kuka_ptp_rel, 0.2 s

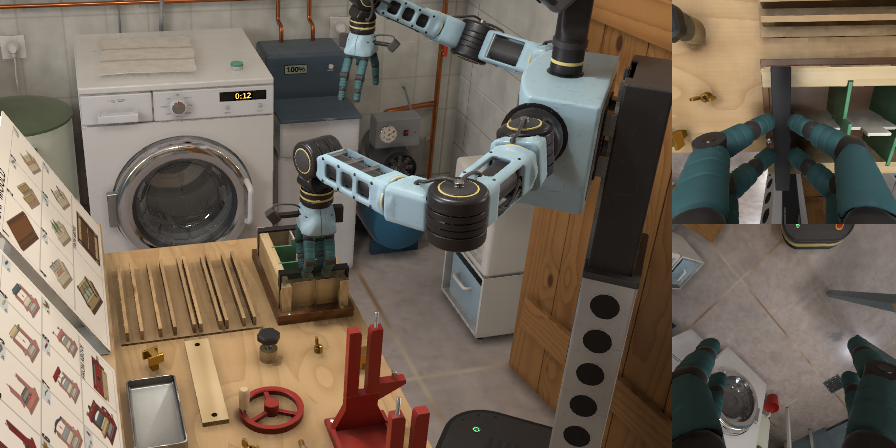R joints 85 34 -60 80 -100 115 132, 538 -205 229, 0 0 -100, 0 100 0, 112, tips 19 -66 131, 19 66 131, -19 66 131, -19 -66 131. L joints 80 86 -83 115 -92 88 -24, 401 384 97, 0 1 -100, 59 -81 0, 10, tips 19 11 130, 19 -15 130, -19 -15 130, -19 11 130. Torso joints 702. Base. Camera -123 1686 955, 31 -82 -48, -93 -37 4

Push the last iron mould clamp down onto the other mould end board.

R: PTP_REL {A1 0.00, A2 -0.02, A3 -0.01, A4 -0.05, A5 -0.01, A6 -0.01, A7 -0.03}
L: PTP_REL {A1 -0.42, A2 -0.25, A3 -0.26, A4 -0.30, A5 -0.34, A6 -0.58, A7 -0.02}
L: GRIP(0.0)
